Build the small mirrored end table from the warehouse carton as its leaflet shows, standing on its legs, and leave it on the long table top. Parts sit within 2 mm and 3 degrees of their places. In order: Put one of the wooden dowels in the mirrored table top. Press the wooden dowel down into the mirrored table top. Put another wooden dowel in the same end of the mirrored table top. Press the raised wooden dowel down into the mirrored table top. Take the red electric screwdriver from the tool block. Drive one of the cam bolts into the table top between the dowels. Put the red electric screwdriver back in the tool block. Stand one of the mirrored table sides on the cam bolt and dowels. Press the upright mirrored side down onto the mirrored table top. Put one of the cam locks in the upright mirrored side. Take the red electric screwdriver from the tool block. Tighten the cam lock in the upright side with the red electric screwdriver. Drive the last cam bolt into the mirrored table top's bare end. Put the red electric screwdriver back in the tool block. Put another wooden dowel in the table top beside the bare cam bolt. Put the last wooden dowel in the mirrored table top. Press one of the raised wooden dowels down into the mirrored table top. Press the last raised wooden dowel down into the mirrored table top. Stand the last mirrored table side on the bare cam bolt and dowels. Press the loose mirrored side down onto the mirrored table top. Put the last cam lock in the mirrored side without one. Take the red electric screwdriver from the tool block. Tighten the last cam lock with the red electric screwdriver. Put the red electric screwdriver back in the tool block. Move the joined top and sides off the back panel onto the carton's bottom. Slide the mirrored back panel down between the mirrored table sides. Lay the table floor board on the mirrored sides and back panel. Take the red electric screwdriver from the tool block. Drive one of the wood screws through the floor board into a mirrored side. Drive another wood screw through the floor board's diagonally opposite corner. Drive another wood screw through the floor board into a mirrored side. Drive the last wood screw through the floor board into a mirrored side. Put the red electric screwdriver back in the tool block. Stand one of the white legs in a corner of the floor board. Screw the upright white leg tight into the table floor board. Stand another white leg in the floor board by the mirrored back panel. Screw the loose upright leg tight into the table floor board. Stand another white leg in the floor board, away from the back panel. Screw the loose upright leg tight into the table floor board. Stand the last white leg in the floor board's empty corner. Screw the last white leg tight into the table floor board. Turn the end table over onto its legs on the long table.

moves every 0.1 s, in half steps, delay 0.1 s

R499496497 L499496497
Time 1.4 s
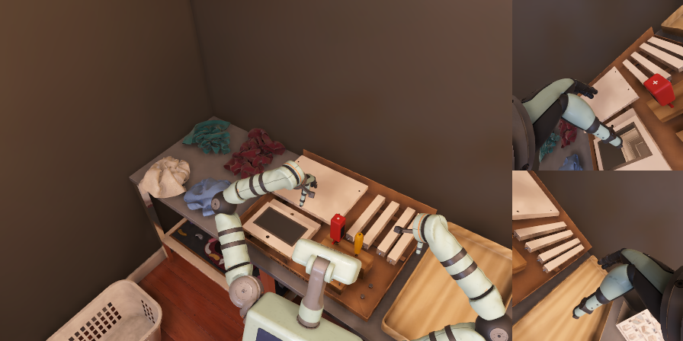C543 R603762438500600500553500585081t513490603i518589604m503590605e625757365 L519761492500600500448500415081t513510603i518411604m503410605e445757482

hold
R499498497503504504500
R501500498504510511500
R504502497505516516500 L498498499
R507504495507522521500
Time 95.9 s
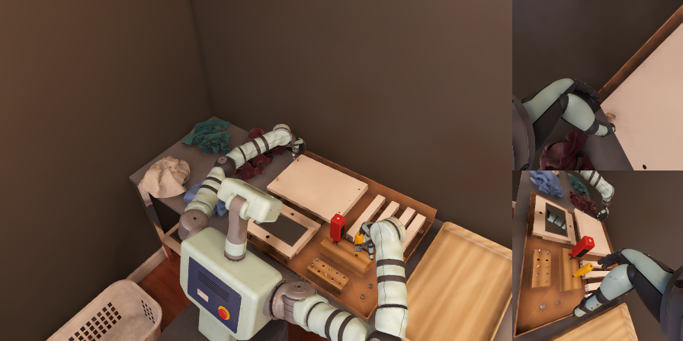C543 R561766440500600500492500600081t513490603i518589604m503590605e552745350 L517813604500600500435500424050t512489605i517426605m503427605e439774546

Lt500491500i500512500m500512500
Lt500498500i500512500m500510500
L497496496t500498500i500505500m500505500
Li500502500m500501500
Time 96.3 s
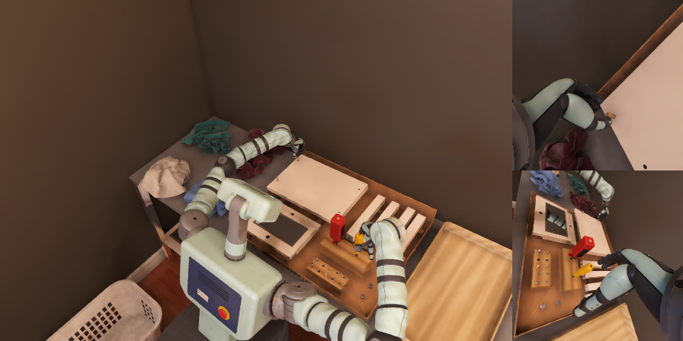C543 R561766440500600500492500600081t513490603i518589604m503590605e552745350 L517813604500600500435500424025t512480604i517442605m503442605e439774546

Lt501492498i500504499m500502499
Lt500499500i500502500m500501500
Lt501493498i500505499m500503499
Lt502482494i500512496m500506498
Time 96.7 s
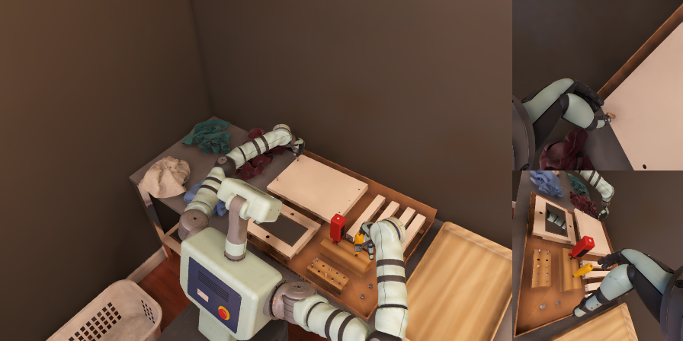C543 R561766440500600500492500600081t513490603i518589604m503590605e552745350 L517813604500600500435500424019t513476604i517445605m503444605e439774546

L496498498t500498500i500502500m500501500
L496504498t501491497i500506498m500503499
L496510498t499511504i500492503m500497502
L499514497i500494502
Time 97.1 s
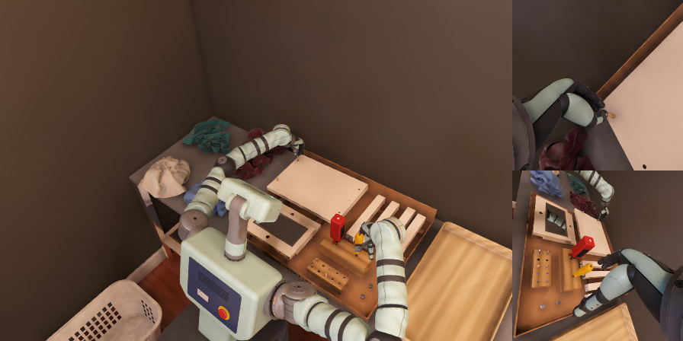C543 R561766440500600500492500600081t513490603i518589604m503590605e552745350 L517814604500600500435500424004t514467601i518452603m503447604e439774546

L499516497t499510503
L496514498
L496512498t500502500
hold
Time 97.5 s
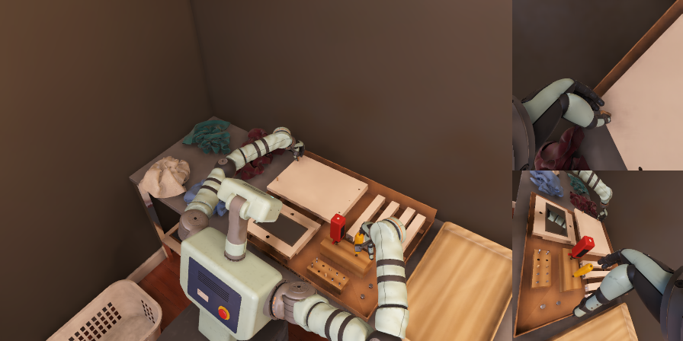C543 R561766440500600500492500600081t513490603i518589604m503590605e552745350 L517817604500600500435500424019t513476605i518445606m503445605e439776546

hold
hold
Lt500497500i500504500m500503500
Lt500494500i500506500m500506500
Li500506500
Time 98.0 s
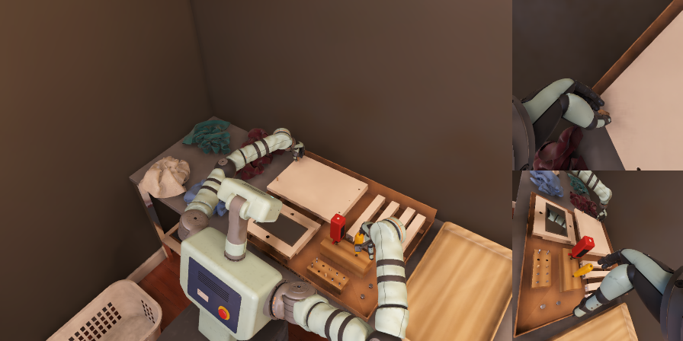C543 R561766440500600500492500600081t513490603i518589604m503590605e552745350 L517818604500600500435500424017t513476605i518446606m503446606e439776546

Lt500495500i500506500m500506500
Lt500495500i500506500m500506500
Lt500495500i500507500m500506500
Lt500499499
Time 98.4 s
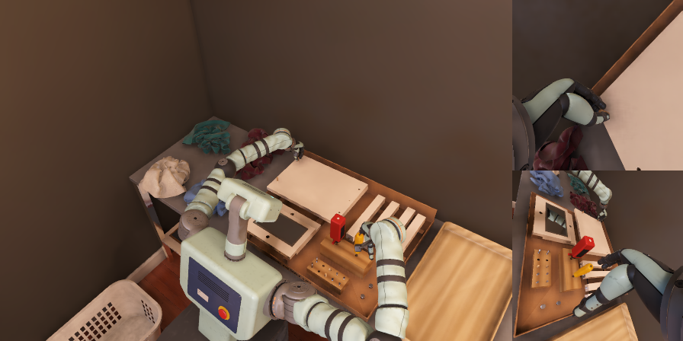C543 R561766440500600500492500600081t513490603i518589604m503590605e552745350 L517818604500600500435500424004t513470605i518454606m503454606e439776546

Lt500495498i500503498m500501499
hold
Lt500493498i500503499m500502499
Li500502500
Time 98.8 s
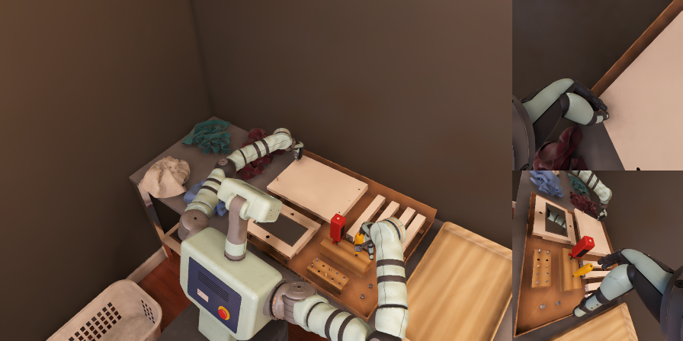C543 R561766440500600500492500600081t513490603i518589604m503590605e552745350 L517818604500600500435500424000t513469604i518457605m503455605e439776546

hold
Lm501502499
Lt500494499i499503499
hold
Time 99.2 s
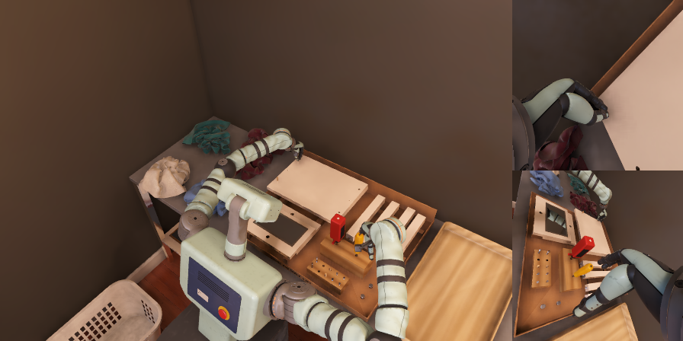C543 R561766440500600500492500600081t513490603i518589604m503590605e552745350 L517818604500600500435500424000t514468604i518458605m503456605e439776546

L496494498
L496490498t498496499i500500499m500502499
L496486498
L496482498m500502499
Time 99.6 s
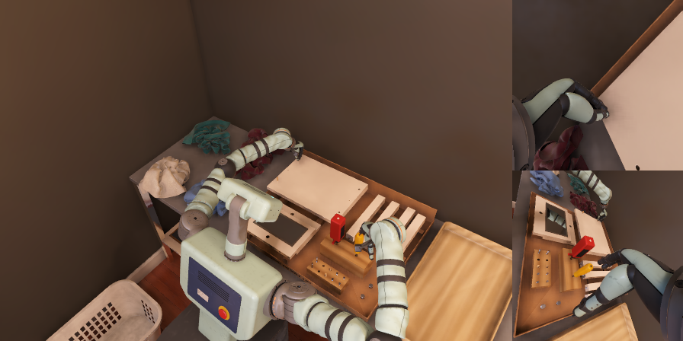C543 R561766440500600500492500600081t513490603i518589604m503590605e552746350 L517818604500600500435500424000t515467605i517459605m504455606e439776546

L496484498t499495498i500502500
L496488498
hold
Lt500496499i500504499m500501500
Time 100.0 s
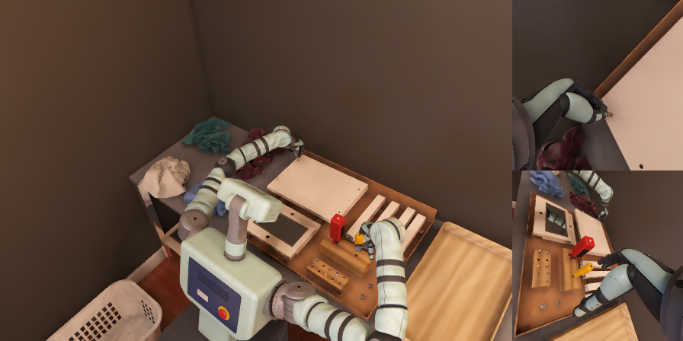C543 R561766440500600500492500600081t513490603i518589604m503590605e552745350 L517815604500600500435500424000t513466604i518457605m504457605e439775546

hold
L497496496t501496499
Lt501495499m500501500
Li499504499m500502500
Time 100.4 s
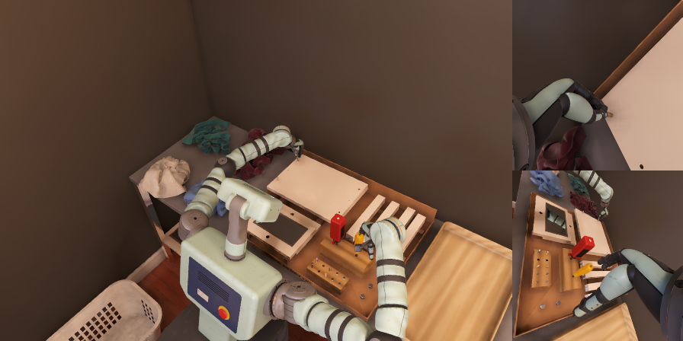C543 R561766440500600500492500600081t513490603i518589604m503590605e552745350 L517815604500600500435500424000t512466604i518458605m504458605e439775546

Lt501496499i499503499m500501500
hold
Lt501495499i500503499
L496494498m500501500
hold
L496494498t501496498i500502499
L497494496t501496499
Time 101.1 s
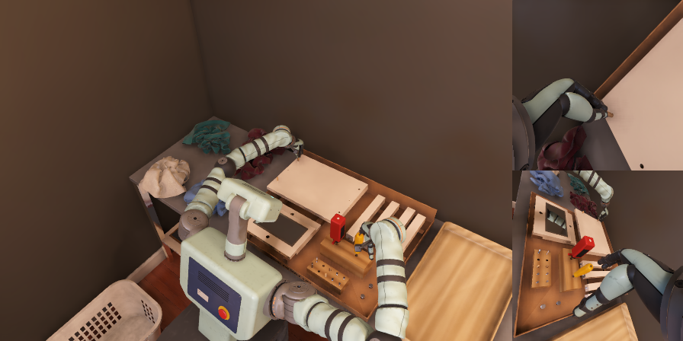C543 R561766440500600500492500600081t513490603i518589604m503590605e552745350 L517815604500600500435500424000t512466605i518458605m504459605e439775546

Lt500497499i500501500
Lt501495499i500501500
Lt501496499i500499500
Li500501500
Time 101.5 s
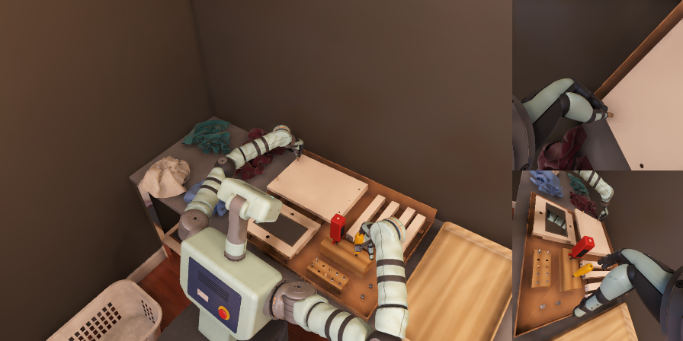C543 R561766440500600500492500600081t513490603i518589604m503590605e552745350 L517814604500600500435500424000t512466605i518458605m504459605e439775546

hold
Lt501496498m500501499
Lt501495499i499503499
hold
Lt500502500i499497501m500497500
Li500497501
Li500497501m500497500
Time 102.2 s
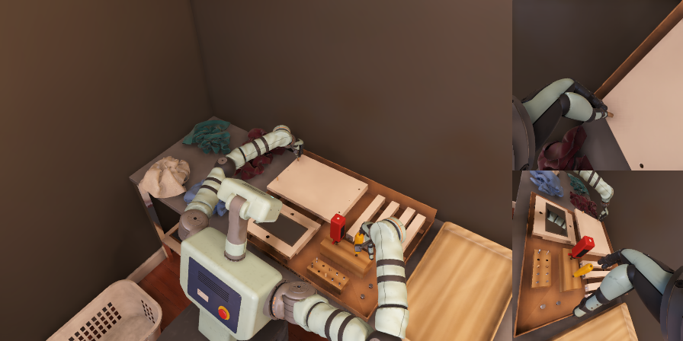C543 R561766440500600500492500600081t513490603i518589604m503590605e552745350 L517814604500600500435500424000t512465605i518457606m503458605e439775546

Li500497501
Li500497501m500500499
Li500497501
Li500497501
Li501497501
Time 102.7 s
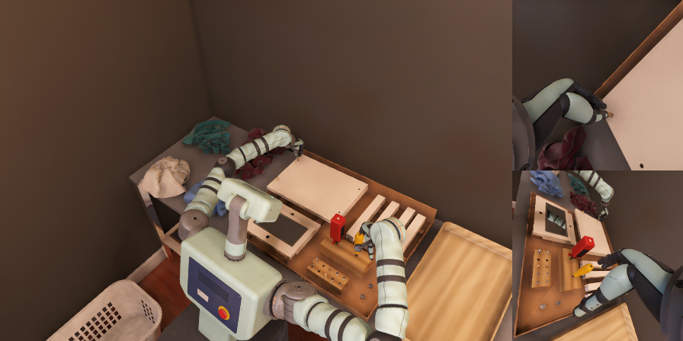C543 R561766440500600500492500600081t513490603i518589604m503590605e552745350 L517814604500600500435500424000t512467604i518452607m503456604e439775546

hold
Li501497501
hold
Li500497500
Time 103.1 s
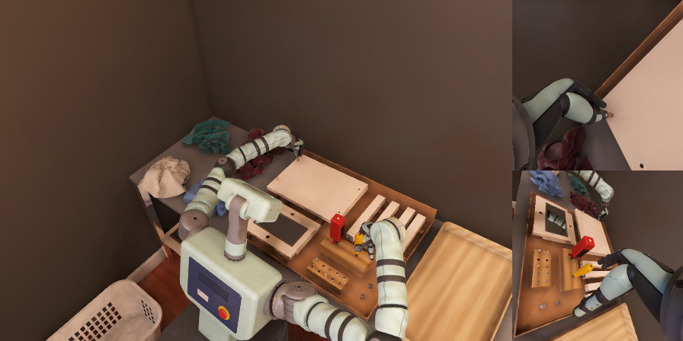C543 R561766440500600500492500600081t513490603i518589604m503590605e552745350 L517814604500600500435500424002t512467604i519448608m503456604e439775546

Li500499500
Li499507498
L498498499
L498500499i499506498
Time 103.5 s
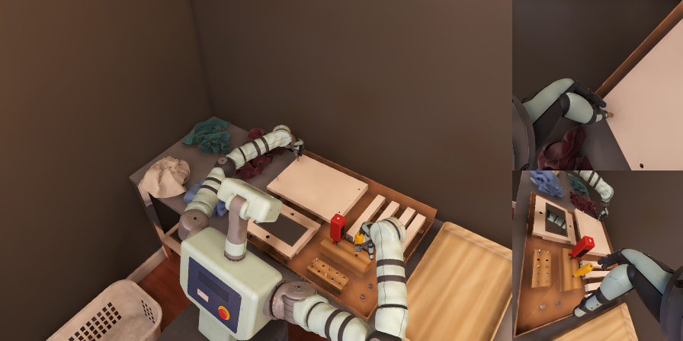C543 R561766440500600500492500600081t513490603i518589604m503590605e552745350 L517814604500600500435500424001t512467604i518451607m503456604e439775546

L498502499
L498502499
L496502498
L496504498
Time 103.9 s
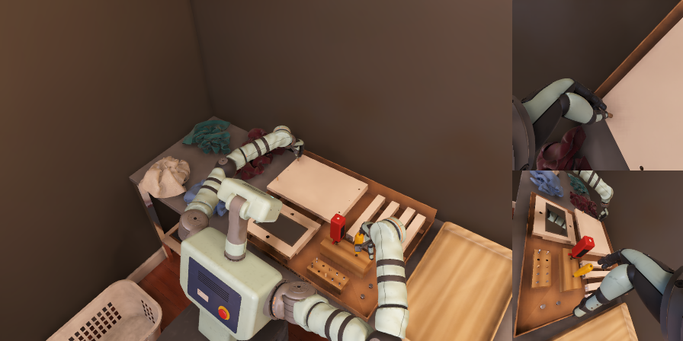C543 R561766440500600500492500600081t513490603i518589604m503590605e552745350 L517815604500600500435500424000t512467604i517455605m503456604e440775546

L496504498
L496504498
L496504498t500499500
L498502499t500498500
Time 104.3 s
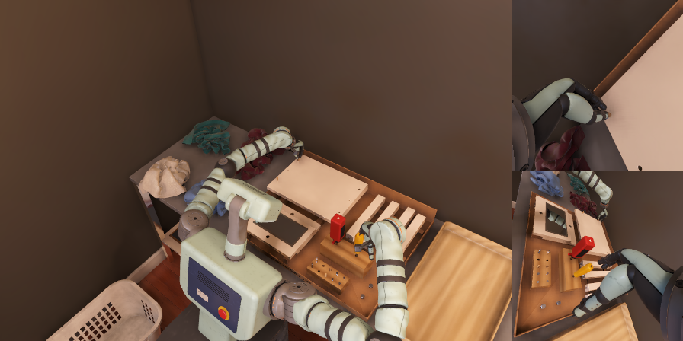C543 R561766440500600500492500600081t513490603i518589604m503590605e552745350 L517817604500600500435500424000t512468605i517455605m503456604e439776546

L498500499t500497500
Lt500495499
L496498498t500493498
Lt501492497
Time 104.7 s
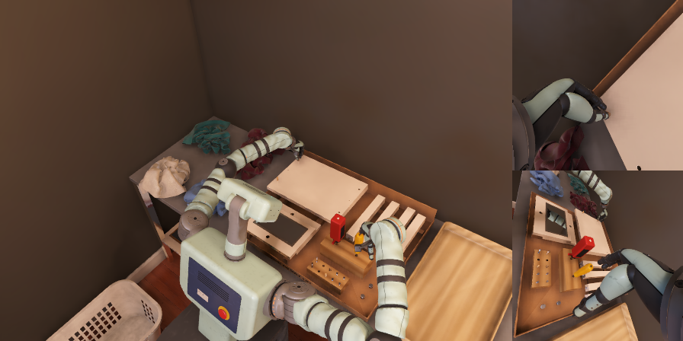C543 R561766440500600500492500600081t513490603i518589604m503590605e552745350 L517817604500600500435500424000t512468605i518454606m503456604e440776546

Lt501492495m501500499
Lt501492495i501501499m501501499
hold
hold
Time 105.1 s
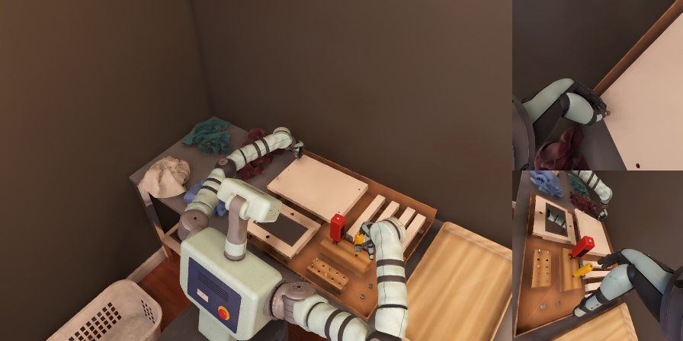C543 R561766440500600500492500600081t513490603i518589604m503590605e552745350 L517817604500600500435500424000t514464602i518453606m504456604e439776546

Lt498505504i499501500m499501501
Lt497509505i498502500m498501501
Lt496511504i497503500
L496500498t498505502
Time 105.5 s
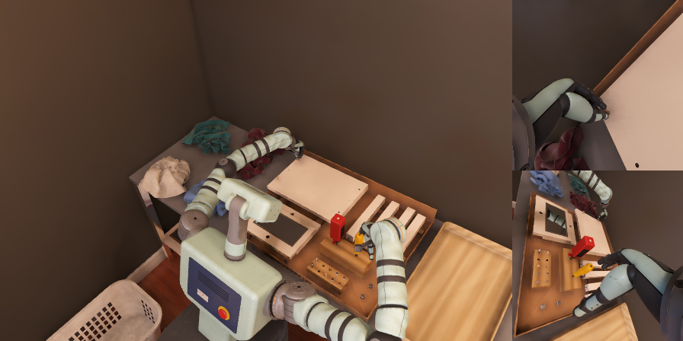C543 R561766440500600500492500600081t513490603i518589604m503590605e552745350 L517817604500600500435500424002t512470606i517454606m503457604e440776546

L496502498t500498499i499504499m500499500
L496502500t502494498i501503498m501497500
Li502503498m503496501
Li503502498m504495501
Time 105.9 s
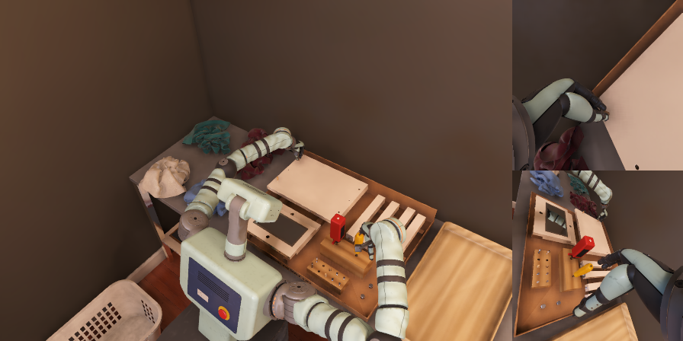C543 R561766440500600500492500600081t513490603i518589604m503590605e552745350 L517817604500600500435500424000t511469606i517455605m503457603e440776546

Lt500498498i502501498m504496501
Lt500497498i501499499m502498501
L496496498t500496498i499497501m498503500
Lt501495498i497496503m496507499
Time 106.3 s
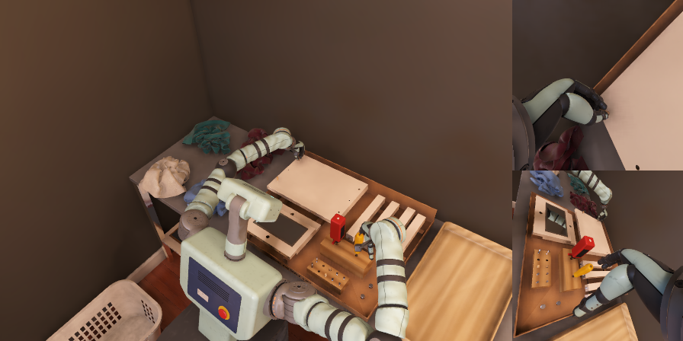C543 R561766440500600500492500600081t513490603i518589604m503590605e552746350 L517818605500600500435500424002t512468604i519456603m507451605e440777546

Lt501494499i496502501m497512497
Li496505500m499511496
hold
Lt500500501i503504498m501493500
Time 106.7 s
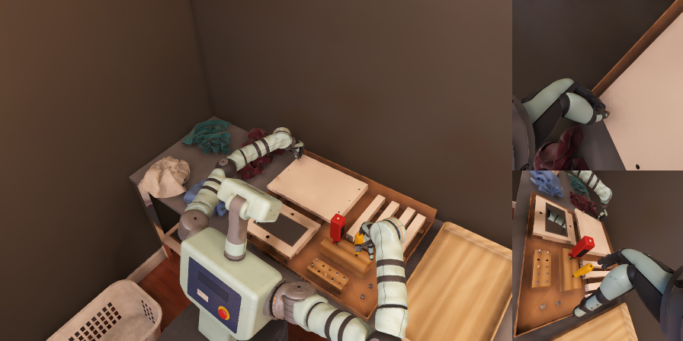C543 R561766440500600500492500600081t513490603i518589604m503590605e552745350 L517818605500600500435500424000t513467604i515452607m503463602e440776546

Li505504497m503484502
R492490498501502503500t500505501i500495501m500495500 Lt499500500i502502499m500492503
R486480497501504507500 Lt500499499i497499501m499505500
R477468502501506512500i500495501m500495500 Lt500500499i496497502m499510499
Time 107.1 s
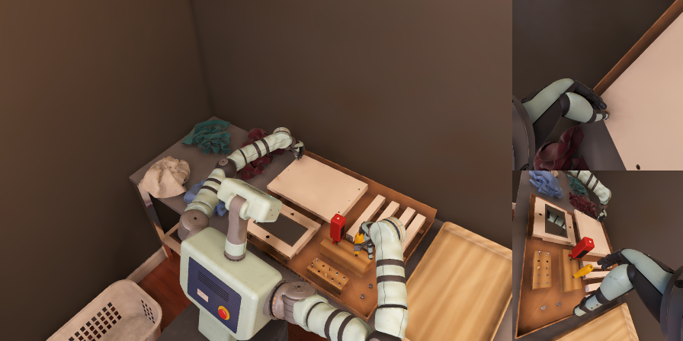C543 R560764440498600500493500600081t513492604i518586605m503587605e552745349 L517818605500600500435500424002t513468605i518454605m504453604e440776546

R467460508502510519500t500506500i500495500m500495500e531514522 L497494496t500501499i498497501m500506498
R463458511502512523500t500506500i500495500m500495500e547528532 Lt500502500i498497500m500500499
R459464529497514528500t500505500i500496500m500495500 L498490499t500503500m500498500
R453472555492520534500t500505500i500496500m500495500e568516583 L498482499t500508500i499493499m499487502
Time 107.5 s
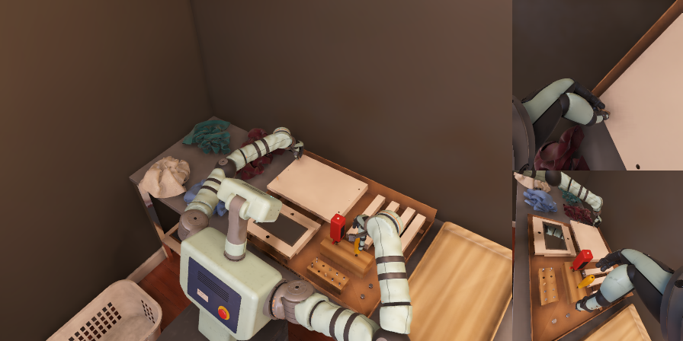C543 R551756444481598501502500600068t513500604i518579605m504580605e561749357 L517817605500600500435500424003t513470605i514449607m503461602e440776546

R453488577489522535500t500506500i500496500m500495500e565510599 L496476498503500495500t500508500i502494499m499485503
R454504589486520529500t500506500i500496500m500495500 L493472496508500488500t500505500m500487502
R459520591483520521500t500506500i500496500m500495500 L490470497515500478500i503499499
R463530593481518515500t500505500i500496500m500495500 L489466499522500469500m501497501
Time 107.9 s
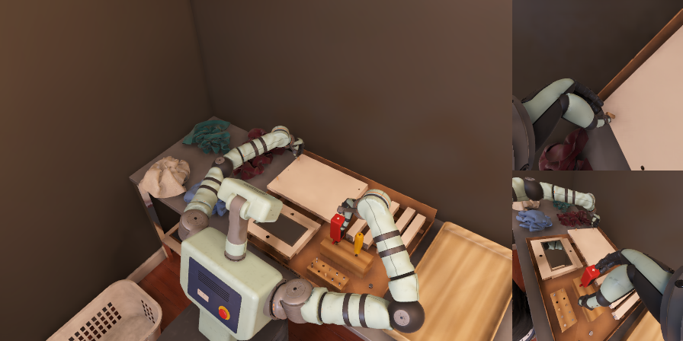C543 R543756460461592496515511598057t513505604i518575605m504575605e571751374 L517812605506600505436508424019t512477605i516444606m502446604e436775547

R465536592482516509500t500505500i500496500m500495500 L490470497520500468500
R468540591482516505500t500505500i500495500m500495500 L493480496515500474500
R469544590482516500500t500504500i500495500m500495500 L496488496510500485500
R472548589482516496500t500504500i500495500m500495500 L497494496504500493500
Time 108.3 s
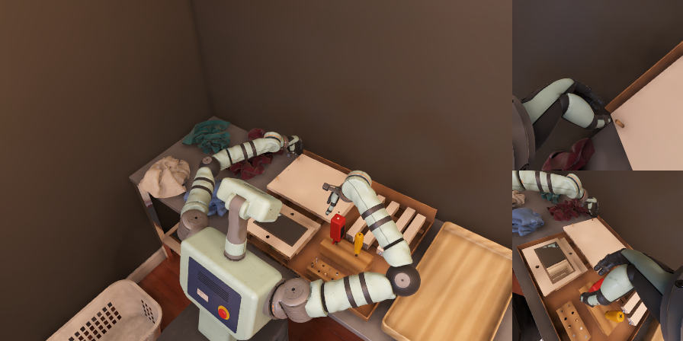C543 R535764480455588487526527593046t513511604i518570605m504569605e575751398 L516807605526595519440531426020t513477605i517444605m503444605e423776550

R474552588485516490500t500504500i500495500m500495500
R478554585488516488500t500504500i500495500m500495500
R481556582489516486500t500504500i500495500m500495500 L499496497
R484558581492514485500t500504500i500495500m500495500
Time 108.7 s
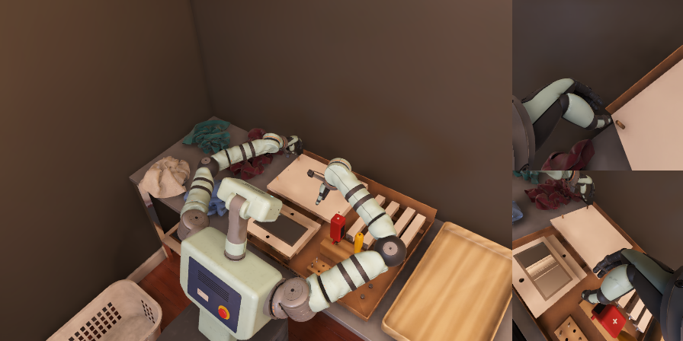C543 R530776500459589480538536585036t513515604i518564605m504563605e572750421 L516807605528594519441533427020t513477605i517444605m503444605e421776550

R489560581495514484500t500504500i500495500m500495500
R496564581495512482500t500504500i500494500m500495500
R501564579496512480500t500504500i500494500m500495500
R504566578499512479500t500504500i500494500m500495500
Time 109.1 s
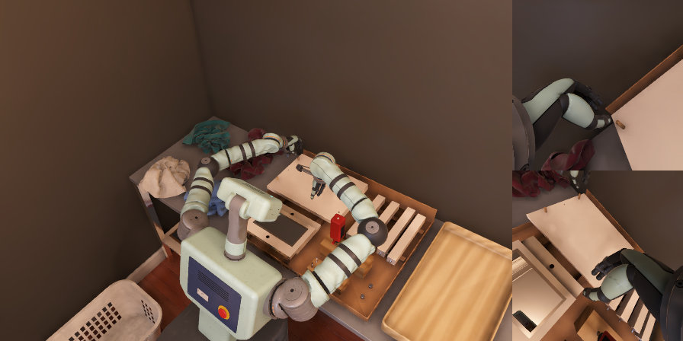C543 R528791520470593477552536578024t513520604i517556606m504556605e561753444 L516807605528594519441533427020t513477605i517444605m503444605e421776550

R507566575503510481500t500504500i500494500m500495500
R512568571504508484500t500504500i500494500m500495500
R514564558503506486500t500504500i500494500m500495500
R512558539504504488500t500505500i500494500m500495500
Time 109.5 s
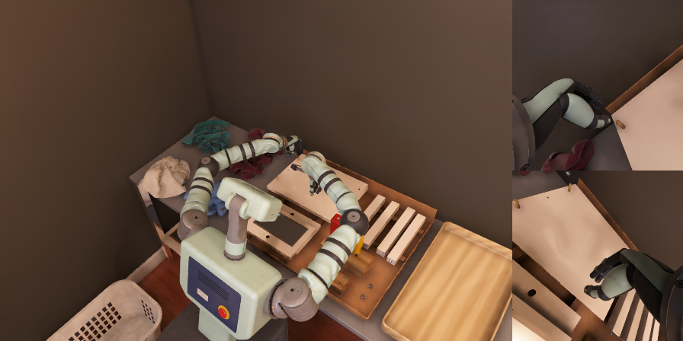C543 R529804535480595478560530574014t513524605i517550606m504551605e553759455 L516807605528594519441533427020t513477605i517444605m503444605e421776550

R509552522504502493500t500505500i500494500m500495500
R506544505504502497500t500505500i500494500m500495500
R504534497t500505500m500495500
R504522497t499505500m500496500
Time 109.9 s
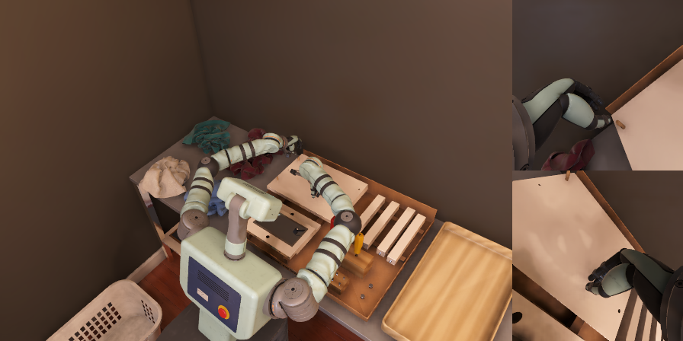C543 R531815540483597480562526574002t513530605i518544606m504545606e548765460 L516807605528594519441533427020t513477605i517444605m503444605e421776550

R502510496t499505500
Rt500506500
Rt502515494i499491496m500495497
Rt501505498i500498499m500498499
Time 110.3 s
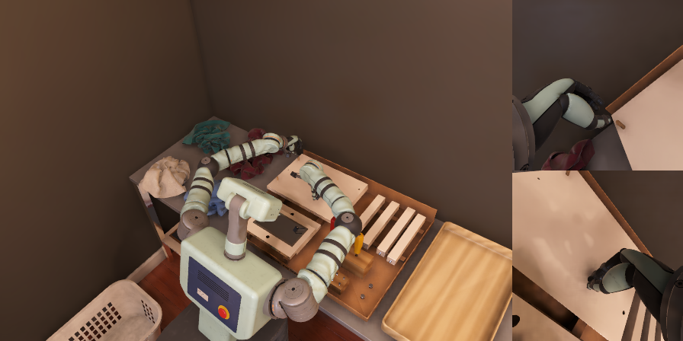C543 R531817540484597480562526574000t512533605i518541605m504542606e549767460 L516807605528594519441533427020t513477605i517444605m503444605e421776550

Rt501502499i500499500m500499500
Rt501504499i500499500
Ri500497499m500499500
hold
Ri500498499m500500499
Rt501503499
hold
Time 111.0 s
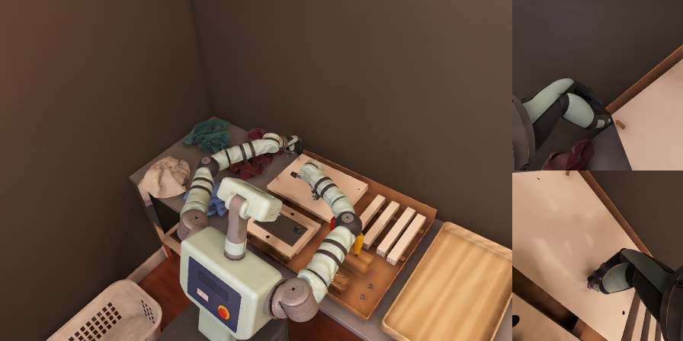C543 R531817540483597480562526574000t512534605i518541605m504541605e549767460 L516807605528594519441533427020t513477605i517444605m503444605e421776550

R503496495 L500496496
R504496493t501504498m500499500
hold
Rt501505498
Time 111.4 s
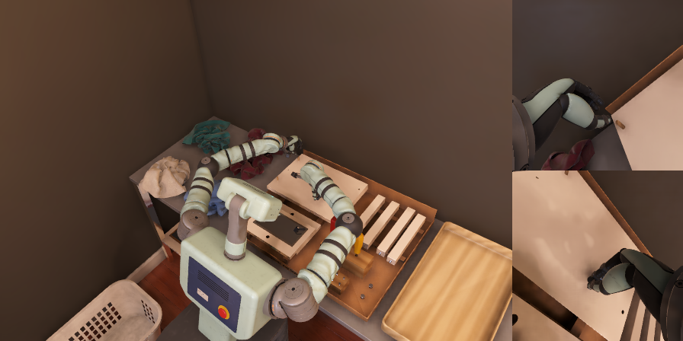C543 R532817539483597481562526574000t512533605i518540605m504541605e550767459 L516807605528594519441533427020t513477605i517444605m503444605e421776550

L500496496
hold
Rt501504499 Lt510496500i501491501m500497501
Lt531482494i502474500m500480504
Ri500501500 Lt542466482i503453490m500453499
Lt533454469i504449479m501440486
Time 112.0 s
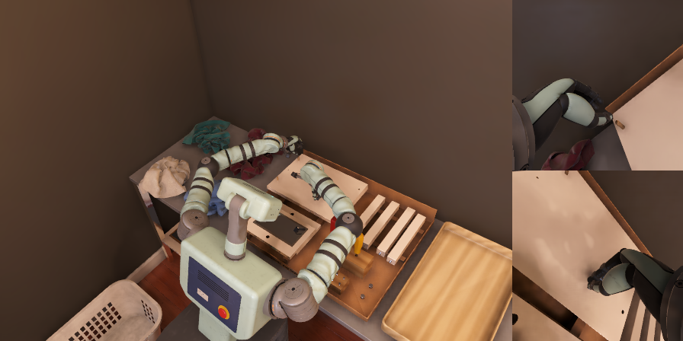C543 R531817539483597480562526574000t512533604i518540605m504541605e550767459 L516807605528594519441533427023t524473605i518435606m503439607e421776550

Lt506451462i503463479m501449478
Lt492465472i502482487
Lt491482484m500489490
Ri501501500 Lt496496498i498505505m500501500
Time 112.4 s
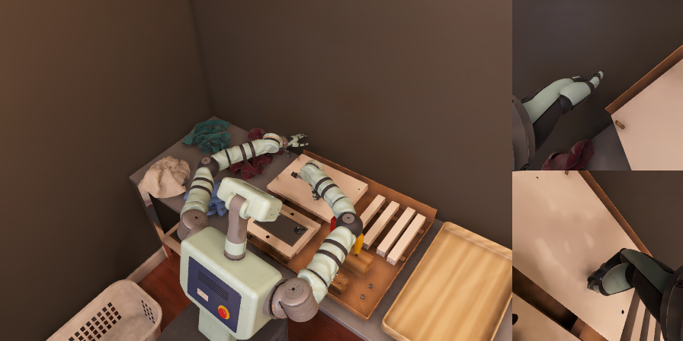C543 R531817539483597480562526574000t512533604i518540605m504541605e550767459 L516807605528594519441533427028t554420568i522383586m504376591e421776550

Lt498509506i492530519m499534517
Lt492522511i492557522m500574507
Lt482533508i495564513m501581476
Lt473539498i499551501m502555458
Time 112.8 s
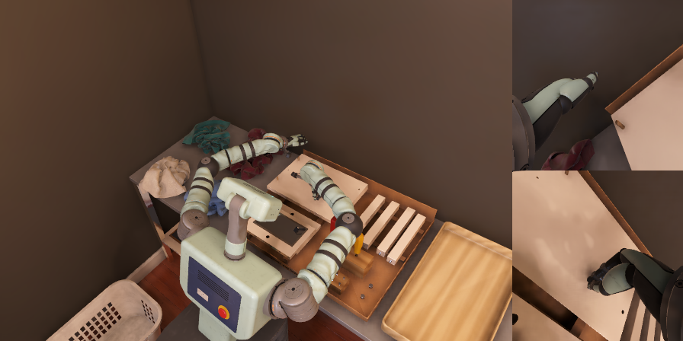C543 R531817539483597480562526574000t512533604i518540605m504541605e550767459 L516807605528594519441533427001t546422571i515409603m503409605e421776550

Lt478529495i501526497m501520470
Rt500504498 Lt486518495
Li500503499m501501495
Lt498502498i500502499
